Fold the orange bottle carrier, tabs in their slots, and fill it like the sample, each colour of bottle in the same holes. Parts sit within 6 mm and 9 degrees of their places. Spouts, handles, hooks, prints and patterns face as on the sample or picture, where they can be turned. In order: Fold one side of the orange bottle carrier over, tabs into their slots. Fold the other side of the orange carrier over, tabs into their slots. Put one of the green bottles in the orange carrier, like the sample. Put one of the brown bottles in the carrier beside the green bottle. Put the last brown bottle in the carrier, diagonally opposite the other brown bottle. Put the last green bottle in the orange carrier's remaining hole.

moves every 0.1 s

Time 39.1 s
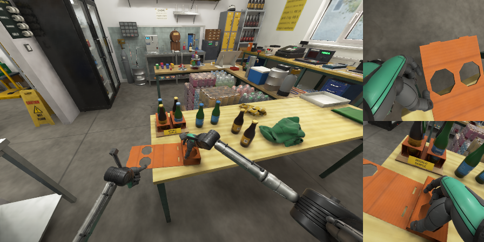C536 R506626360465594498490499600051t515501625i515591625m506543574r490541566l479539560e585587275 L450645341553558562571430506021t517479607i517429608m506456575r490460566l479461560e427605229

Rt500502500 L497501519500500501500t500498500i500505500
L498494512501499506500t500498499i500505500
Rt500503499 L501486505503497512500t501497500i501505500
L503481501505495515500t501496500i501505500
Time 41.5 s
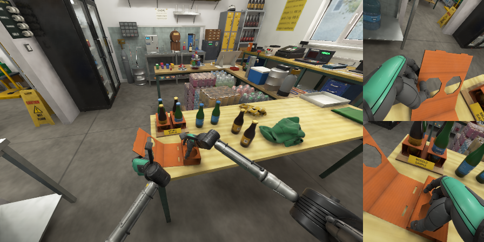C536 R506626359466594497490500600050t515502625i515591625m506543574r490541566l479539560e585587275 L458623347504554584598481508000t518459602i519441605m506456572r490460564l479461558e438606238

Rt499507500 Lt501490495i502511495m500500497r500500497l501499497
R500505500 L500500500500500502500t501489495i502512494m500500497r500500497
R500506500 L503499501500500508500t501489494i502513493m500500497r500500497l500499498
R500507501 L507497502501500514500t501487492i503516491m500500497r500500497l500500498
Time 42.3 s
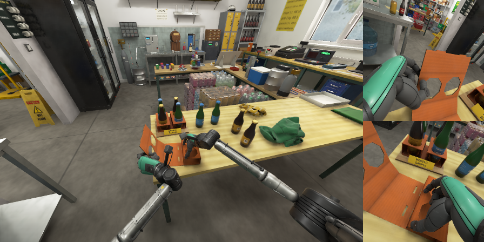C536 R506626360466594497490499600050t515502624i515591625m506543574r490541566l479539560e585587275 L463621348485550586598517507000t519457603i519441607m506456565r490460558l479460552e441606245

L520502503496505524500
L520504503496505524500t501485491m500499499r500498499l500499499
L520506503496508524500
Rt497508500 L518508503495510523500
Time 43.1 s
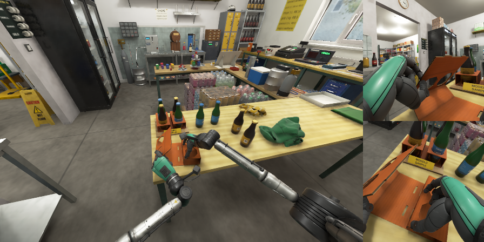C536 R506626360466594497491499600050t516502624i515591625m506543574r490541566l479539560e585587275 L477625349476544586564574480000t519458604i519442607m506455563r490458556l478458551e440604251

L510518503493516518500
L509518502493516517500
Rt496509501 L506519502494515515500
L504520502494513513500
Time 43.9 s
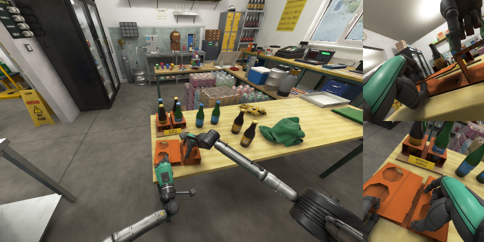C536 R506626360466594497490500600049t515503625i514591625m506543574r490541566l479539560e585587275 L482639350487548587521587455000t518460607i520443605m506455563r490457556l478458551e429602253

Rt498508500
hold
R500507501501501499500t498506500i499502500
R498505502497506497500 Lt503481485
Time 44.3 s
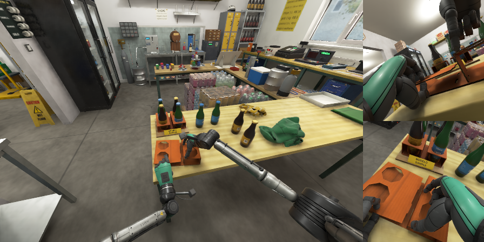C536 R506626360466594497492500600048t514504624i516591626m506543574r490541566l479539560e585587276 L482639350488548587521587455000t518460607i519443605m506455563r490457556l478458551e429602253

R496503503494512495500t499505501
R494505502496518495500t501498501i499504500
R492507501500523496500t501494500
R491508499503525497500t501494499i499506499 Lt503481484i502514494
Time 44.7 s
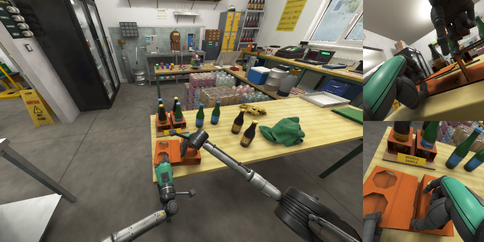C536 R503626360471596504519502598048t514503625i516590626m506543574r490541566l479539560e577589277 L482639350488548587521587455000t518460607i519443605m506455563r490457556l478458551e429602253

R492509499504524497500i499506499e476509499
R494510499509519496500i499506499
R497512499514513494500i498504499
R498513497517507493500
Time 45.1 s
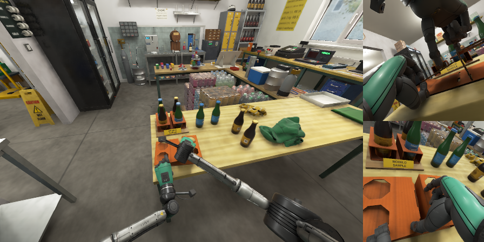C536 R500629360481594527541483589054t515501624i515596625m506543574r490541566l479539560e569593275 L482639349488549587521587454000t518459606i519443605m506455563r490457556l478458551e429602253

R499512497517503493500
R499508498511501496500i499499500
Ri499497500
Rt501501501i499496501 Lt503480482i502513494
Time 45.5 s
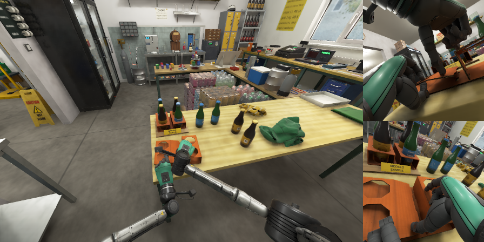C536 R500631360486591539541469586055t514500624i515597624m506543574r490541566l479539560e568595272 L482639349488549587521586454000t518460607i519443606m506455563r490457556l478458551e429602253

Ri499496501
Rt502502501i500495501 L500498500
R501504499499501500500i500496501 L501493500499500500500
R501506499t501506500i501492501l500500499 L503487501
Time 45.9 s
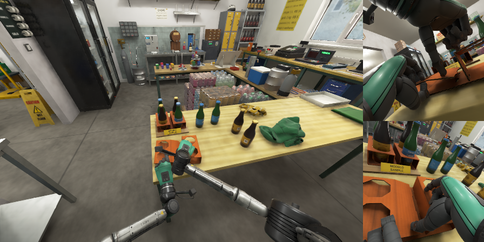C536 R500630360486591539541470586054t514500625i515596625m506543574r490541566l479539560e569595272 L482638350488549586521586454000t518460607i520443606m506455563r490457556l478458551e429602253

R501506499499499500500t501511500i500486501m500500497r500500497l501500497 L505484501499499498500
R502507499499497499500t501515500i500481501 L507484500
R502507498499495499500t501509500i500484501m500500497r500500497l501501497 L510487500500500498500
R502507497499494500500t501499501i500489501m500500497r500500497l501501497 L511490500500500498500
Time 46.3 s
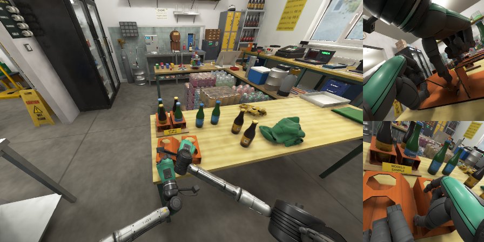C536 R501630360485591539536469588037t514516625i515592626m506543570r490540562l479540556e571594272 L485633350488549586523586455000t518460607i520444606m506455563r490457556l478458551e429602253

R502507496499493500500t501493501i500493501m500500497 L512492501499499497500t503479481i501512495
R502507497499493499500t501490500i500495500m500500497r500500497l500500498 L513494501
R502507497499493500500t501490499i500496500m500501498r500501498l499501499 L513496501499499498500
R501507498499494500500t501490499i500496500m500501500r500501500 L512497501
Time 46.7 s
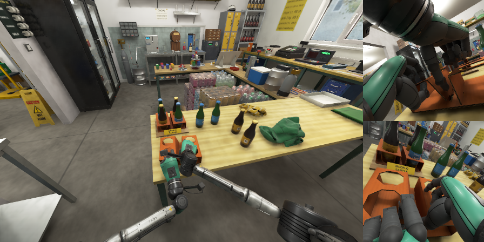C536 R502631360482591538527467590043t513511625i515595625m506544567r490541559l478540553e576594271 L490631350488549586527585455000t518460607i522444606m506455563r490457556l478458551e434603253

R501507498499496500500m500500502r500500502l500500502 L511499501499500498500
R500507499499497500500t502493500i500496501r500500503 L509501501499500498500
R500507499499497499500t503494500m500499503l501499503 L508502501499499498500
R500506499499497499500t503494500r500500502e504497502 L507502501
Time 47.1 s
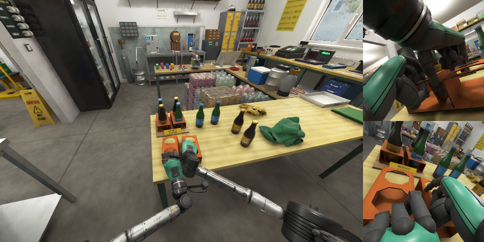C536 R503631360482590539522465591046t512508624i515595625m506543569r490541562l479540556e578593271 L493631351488549586529585456000t518460607i522444606m506455563r490457556l478458551e437603254

Ri500496501m500500502 L505501501499500499500
Rm500500502r500500502l500500501 L503501501
Rl500500501 Lt504479480i499512496
hold
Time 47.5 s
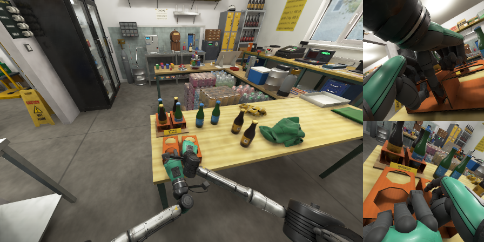C536 R503631360482590539521465591047t513507624i515595625m506543572r491541564l479540558e579592271 L494631350488549586530585456000t518460606i521444606m506455563r490457556l478458551e438603254

hold
Rl500500501 L504502501
Rt502495500 L506502501t505479480i500511497
Rm500500501 L506502502
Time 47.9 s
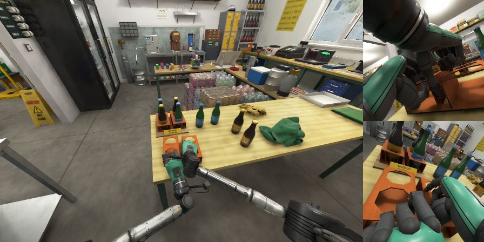C536 R503631360482590539521465591048t512506624i515595625m506543572r490541564l479540559e579592271 L495631350487549586530585456000t518460606i521443606m506455563r490457556l478458551e439603254

hold
hold
hold
L503503501
L503504501
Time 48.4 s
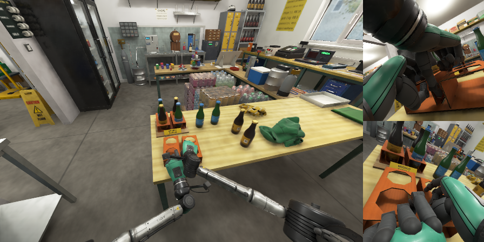C536 R503631360482590539521465591048t511506624i515595625m506543573r490541564l479540559e579592271 L495631351488549586530585456000t518460606i521443606m506455563r490457556l478458551e440603255

L503505502
L503506502
L502507502
L502508502
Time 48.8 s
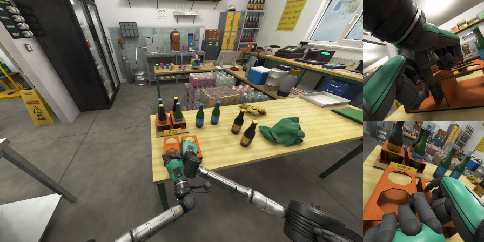C536 R503632360482590540521464591049t510505624i515595625m506543573r490541564l479540559e579592271 L495632351488549586530585456000t518460606i521443605m506455563r490457556l478458551e440603255

L501508502
L501508502
L501509502
L502508502
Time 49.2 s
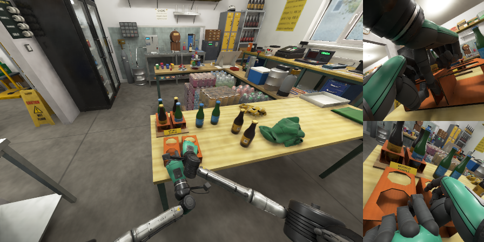C536 R503632360482590540520464591050t510504624i515596625m506543573r490541564l479540559e579592271 L495633351488549586530585457000t518459606i521442605m506455563r490457556l478458551e441603255

hold
hold
R498504500r500499501 L501504502t504483486i499510499
R498505500t506497500i500497500 L501502502t502494496i500504500
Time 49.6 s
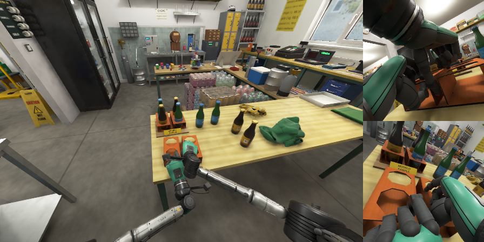C536 R503632360482590540520464591050t509504624i515596625m506543573r491540565l479540559e579592271 L496633351488549586530585456000t517460606i519442605m506455563r490457556l478458551e441603255

Rt506495500i500498500m500500501 L500502501t501500500i501500500
Ri500499500l500499501 L498503501t501501499i501499500
Rt506494500i500498501r500500501 L497502501t501501499i501498500
Rt506494500 L495502498t501502499i500497500
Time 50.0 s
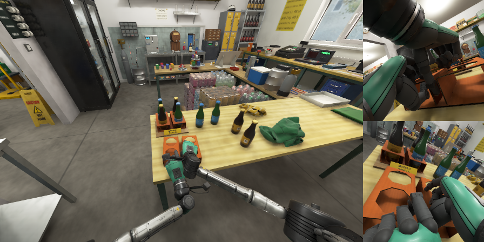C536 R503632359482590540520464591052t512502624i516597625m506543574r491540566l478539560e579592271 L495633350488550586530584455000t518462606i521441605m506455563r490457556l478458551e440603254

Rt505494500 L495501488t500507500i499494501m500500502r500501501l500501501
Rt505494500i499497501 L494498478t499515500i497488502m500501506r500500503
R500503500497498501500t505494500 L486494473t499516501i497485502r500501504l501502505e476501485
R501500500497496501500t506493499i499497501 L476490475499500499500i497490501m500500506r500502507l501501504
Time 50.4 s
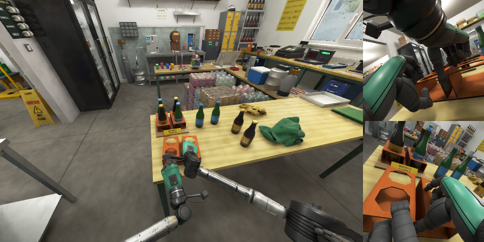C536 R503631359480590538519465592055t515499625i515596625m506543574r491540566l478539560e579592271 L490631341488550586530584455021t517477606i518427607m506456568r490458560l478460554e433604250

R503489501t503496500 L465483487496498496500t499506500i498496500m500500506l501501506
R505476501t500505500i500493501m500500499r499500499l500501499 L457476500493496493500i499500500r500501504
R507461501t498513501i500489501m500500497r500500497l501501498 L456472512491495490500t500501500l500501503
R509452500498501502500t499519501i501484501r500500497l501501497e512487509 L458471519489495488500m500500501r500500502e473489500
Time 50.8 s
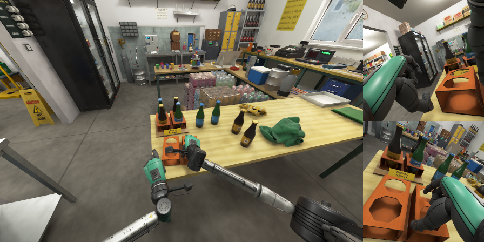C536 R505619359479591537518467593044t516505625i515586627m506543572r490540564l479539558e583590272 L472622342491561578542574447025t516481606i517425607m506456574r490460565l479461559e418601244

R514448500494506508500t499496499i500506499m500500502r500500501l500500501e513486509 L460470524488495487500l500500501e477488506
R520447499491510513500e512488506 L461470526489495486500e480488508
R526450498491510515500e515490501 L460471524489496486500
R532454498491510516500e519489498 L458472520490497486500
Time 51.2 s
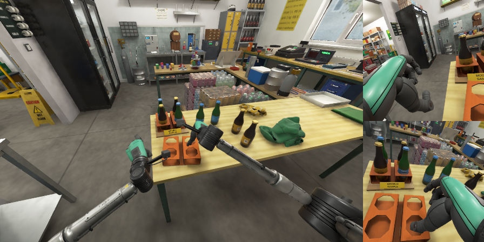C536 R513600358468590531532480592053t515500624i515594626m506543575r490540566l478539559e589585274 L457611351499574568557556440025t517481606i517425607m506456574r490460566l479461559e408595246

R535461500492509515500 L456472517491497485500
R536466502494508514500 L455473515491497485500
R532474502496507512500 L454475513492498485500
R526481502498505510500 L453475512493498485500e474477499
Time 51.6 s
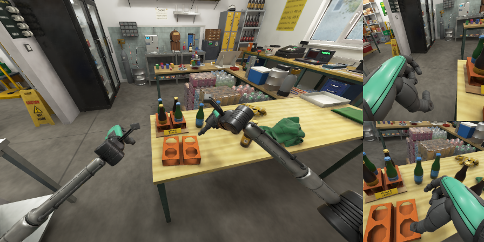C536 R528584358452583528547498588055t515499624i515594626m506543575r490540566l478539559e597580271 L436599358516581557571531436025t517481606i517425607m506456574r490460566l479461559e398588247

R515490502499503505500 L452475511494499485500e474476499
R505496501 L453475511495499485500e478477498
L457478510495500485500
R500499501500500500500 L461479510496500487500
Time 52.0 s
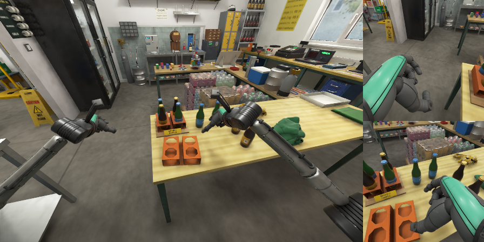C536 R531582359450582528548500588055t515499624i515594626m506543575r490540566l478539560e600580270 L417588363533579551576509435025t517481606i517425607m506456574r490460566l479461559e389578247

R500501500 L467483508497500489500
L474486506499500491500
L485492503500500495500
hold
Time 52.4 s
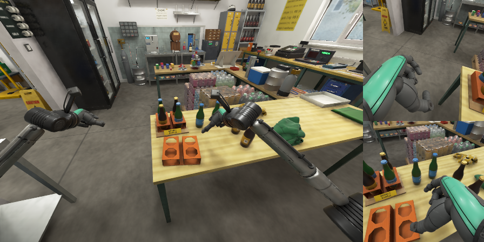C536 R531582359450582528548500588055t515499624i515594626m506543575r490540566l478539559e600580270 L408583365542576549576500435025t517481606i517425607m506456574r490460566l479461559e385574247

L500500500
hold
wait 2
B503498505
B510495519
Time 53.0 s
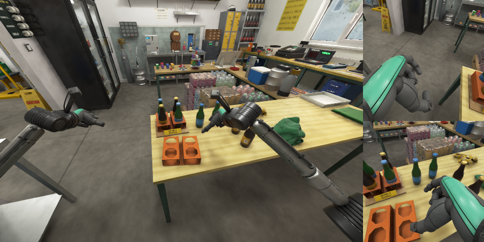C536 R531582359450582528548500588055t515499624i515594626m506543575r490540566l478539559e600580270 L409583365542576549576500435025t517481606i517425607m506456574r490460566l479461559e386574247

B519490537
L501501503499500500500 B525487550
B526486552
B522488544
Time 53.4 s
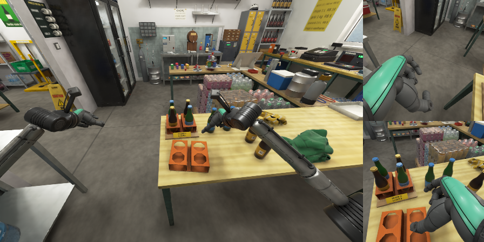C536 R531582359450582528548500588055t515499624i515594626m506543575r490540566l478539559e600580273 L408583365542577549576500435025t517481606i517425607m506456574r490460566l479461559e386574246

L499500499 B514493528
hold
hold
hold
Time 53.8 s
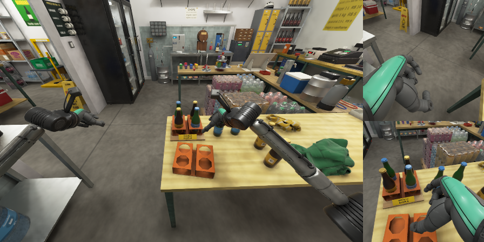C536 R531583359450582528548500588055t515499624i515594626m506543575r490540566l478539560e600580269 L409583365542577549576500435025t517481606i517425607m506456574r490460566l479461559e386574247

hold
hold
hold
hold
